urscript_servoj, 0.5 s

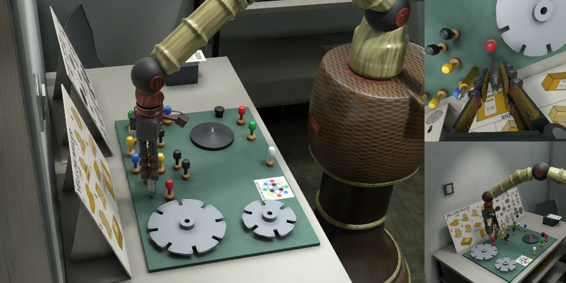R joints -15 49 17 57 0 56 40, 771 193 111, -1 -1 -100, 42 91 -1, 21. Torso joints 260. Base. Camera 1054 1434 1146, -27 -76 -60, -95 31 4
servoj([-0.2549, 0.8612, 0.2937, 1.0003, -0.0031, 0.9856, 0.6945])
rq_move(215)
set_torso([0.260])
set_base([0.000, 0.000, 0.0000])

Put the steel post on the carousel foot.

servoj([-0.2075, 0.6196, 0.3489, 1.2091, 0.0022, 0.9669, -0.0629])
rq_move(227)
set_base([0.000, 0.000, -0.0001])
